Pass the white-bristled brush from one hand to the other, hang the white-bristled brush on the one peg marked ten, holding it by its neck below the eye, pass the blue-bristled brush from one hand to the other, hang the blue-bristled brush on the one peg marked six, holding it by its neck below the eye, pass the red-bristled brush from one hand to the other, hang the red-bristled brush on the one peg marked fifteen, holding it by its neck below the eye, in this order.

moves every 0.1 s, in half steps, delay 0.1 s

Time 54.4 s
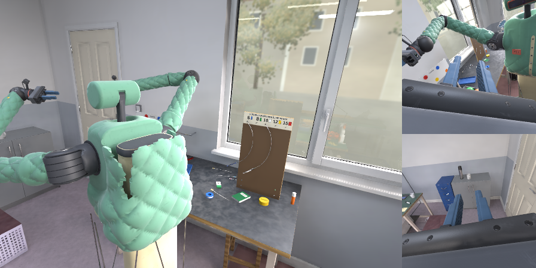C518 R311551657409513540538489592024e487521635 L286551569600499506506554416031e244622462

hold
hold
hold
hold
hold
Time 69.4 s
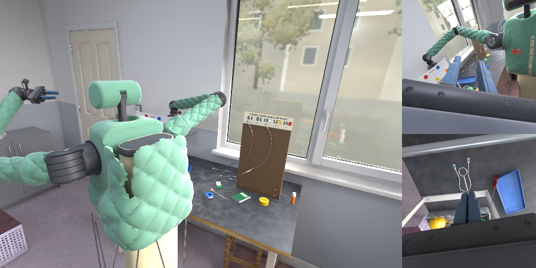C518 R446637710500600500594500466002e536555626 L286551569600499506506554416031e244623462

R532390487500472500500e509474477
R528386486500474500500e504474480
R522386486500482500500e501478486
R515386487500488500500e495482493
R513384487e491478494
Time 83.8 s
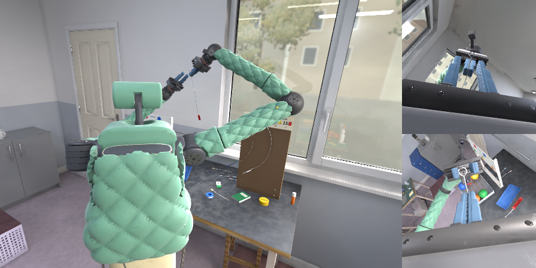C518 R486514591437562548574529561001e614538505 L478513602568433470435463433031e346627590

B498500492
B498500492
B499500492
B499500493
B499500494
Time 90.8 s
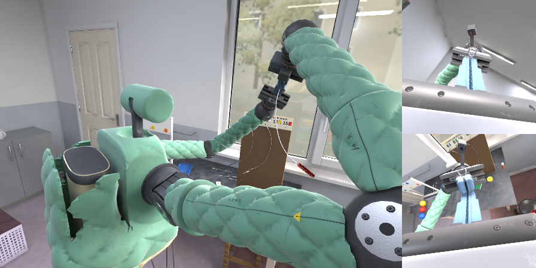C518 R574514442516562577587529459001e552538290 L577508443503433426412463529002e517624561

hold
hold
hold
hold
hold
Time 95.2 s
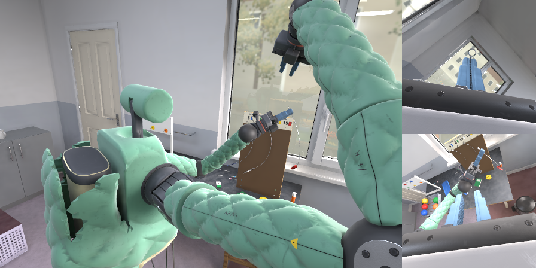C518 R571502426516562577587529459020e551544286 L607544484584447496459442430002e504660558

L517530541501462513500e513512470
L517530543501462513500e514508474
L515528544499462512500
L513528544499460512500
L513528544499462512500
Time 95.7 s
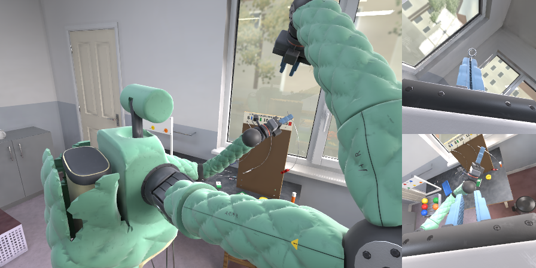C518 R571502426516562577587529459020e551544286 L612553496586456525492439421002e506663553

L513528544499462514500
L513526544499462514500
L511526541499462514500
L509526541499462512500
L509526543499462512500
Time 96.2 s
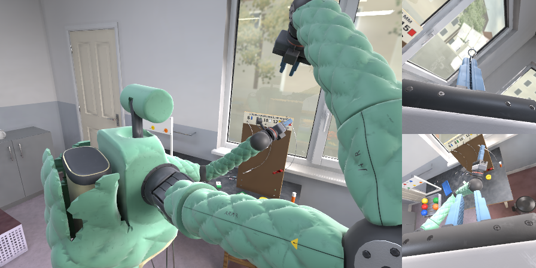C518 R571502426516562577587529459020e550544286 L617561507577466553526440424002e510662547

L508526545497462514500
L507526543497462514500
L505524542497462514500
L505524542495462513500
L505522542495462511500
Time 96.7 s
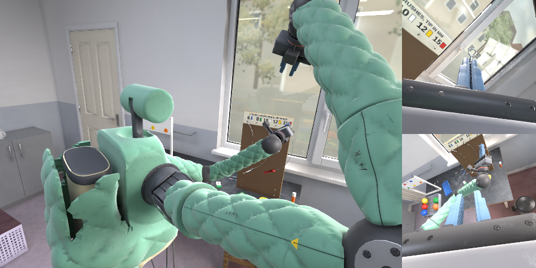C518 R571502426516562577587529459020e550544286 L620568518558475577557445439002e514660542

L505524542495462511500
L506526546495460513500
L512530554495462511500
L519536568495464511500
L525540578496472509500
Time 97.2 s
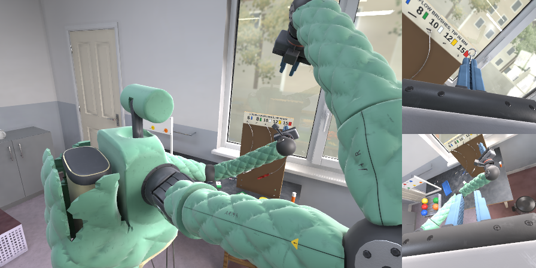C518 R571502426516562577587529459020e550543286 L623576530531484594579450465002e519655538

L530538583
L532532577500496500500
L528524568
L523514552500500500500e503488507
L516508537e503486507
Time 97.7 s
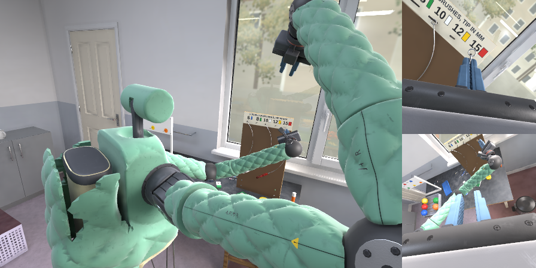C518 R571502427516562577587529459020e550543286 L631586550518486597585453477002e519654540

L510502521e504490499
L504500511
R496496501
hold
hold
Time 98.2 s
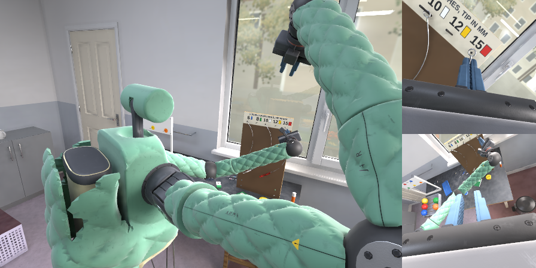C518 R571502426516562577587529459020e550544286 L634587555519486597585453477002e519652542

hold
hold
hold
hold
hold
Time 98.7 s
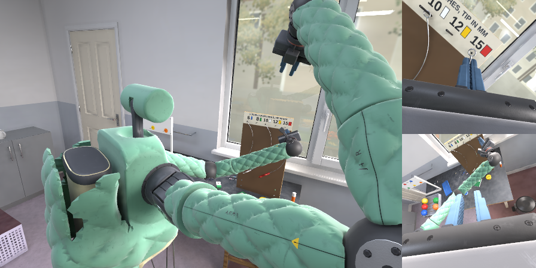C518 R571502426516562577587529459020e550544286 L634587555519486597585453477002e519652542

hold
hold
hold
hold
hold
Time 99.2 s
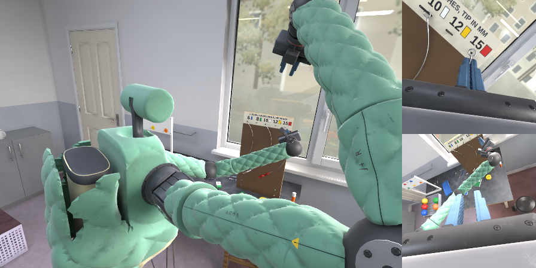C518 R571502426516562577587529459020e550543286 L634587555519486597585453477002e519652542

hold
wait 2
L498500508
L499502512
L502502517
L504498517
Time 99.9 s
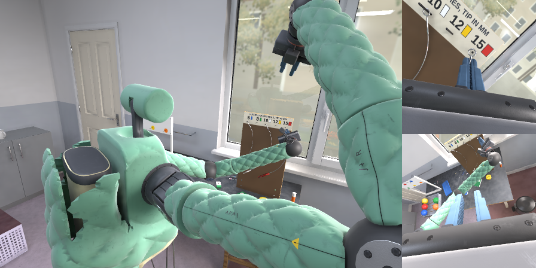C518 R571502426516562577587529459020e550543286 L635588557519486597585453477002e518652542

L506498520
L506500520
L507500522
L508500520
L503500515
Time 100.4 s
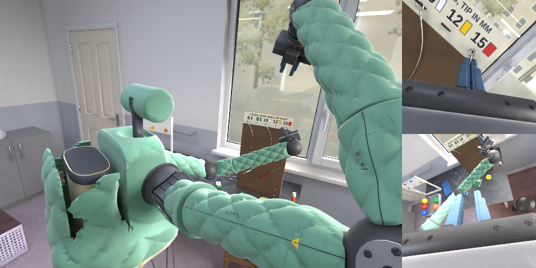C518 R571502426516562577587529459020e550544286 L638589562519486597585453477002e518651543

L500500508
L497498503
hold
hold
hold
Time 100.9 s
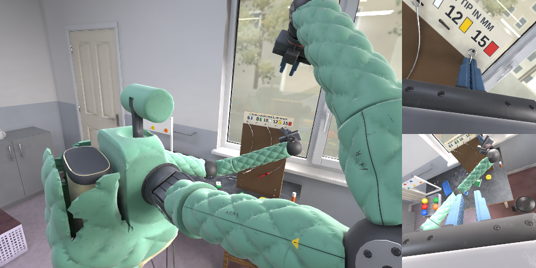C518 R571502426516562577587529459020e550544286 L638589564519486597585453477002e518651543

hold
hold
hold
hold
hold
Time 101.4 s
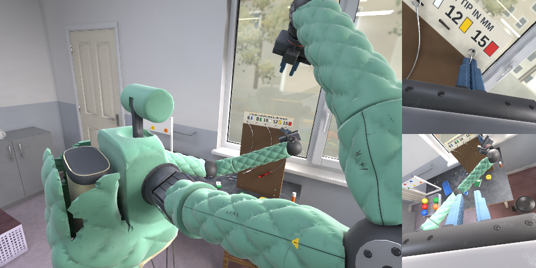C518 R571502426516562577587529459020e550544286 L638589564519486597585453477002e518651543

hold
hold
hold
hold
hold
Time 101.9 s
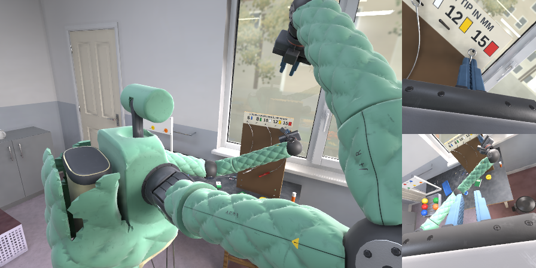C518 R571502426516562577587529459020e550544286 L638589564519486597585453477002e518651543

hold
hold
hold
L496496499500500500523
hold
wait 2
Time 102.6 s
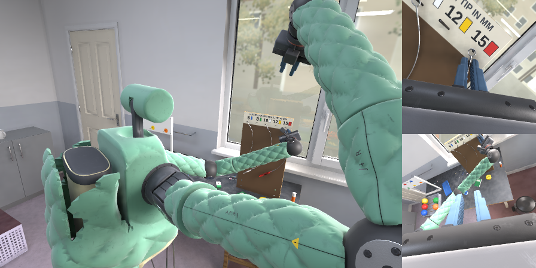C518 R571502426516562577587529459020e550544286 L638589563519486597585453477018e518651543

hold
L488494489
L477492468
L465488445
R494496499500500500540 L459486427500500500540
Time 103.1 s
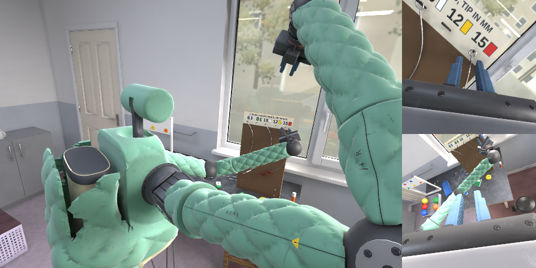C518 R571502426516562577587529459020e550544286 L637589561519486597585453477025e518652543

R494496499500500500540 L453484418500500500540
R496498501500500500540 L453484418500500500540
R495498503500500500540 L454484422500498498538
R495498503500500500538 L456484424e510504476
L461486436500500500500
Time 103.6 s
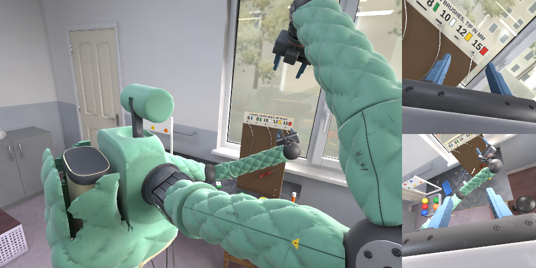C518 R571502426515562577587529459071e550543286 L626586540519486597585453477077e518656538

L467488447
L477492466
L488494483
hold
hold
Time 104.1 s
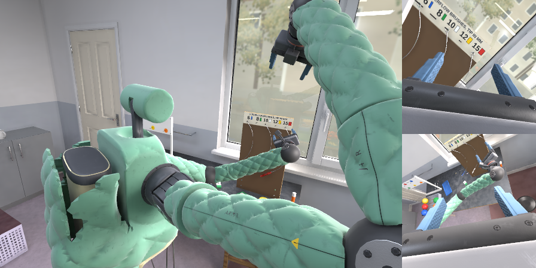C518 R571502426515562577587529459090e550543286 L619584529519486597585453476090e519657535

hold
hold
hold
hold
hold
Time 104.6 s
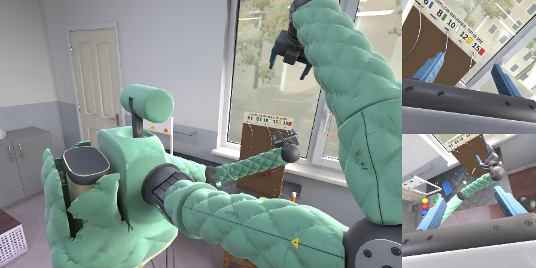C518 R571502426515562577587529459090e550543286 L619584529519486597585453477090e519657535

hold
hold
hold
hold
hold
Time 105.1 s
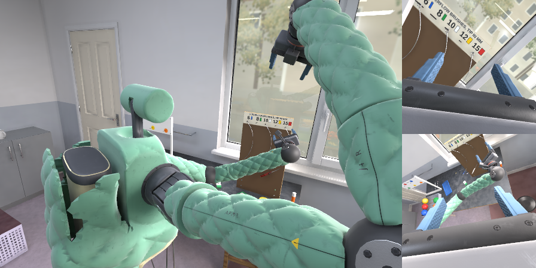C518 R571502426515562577587529459090e550543286 L619584529519486597585453477090e519657535

done
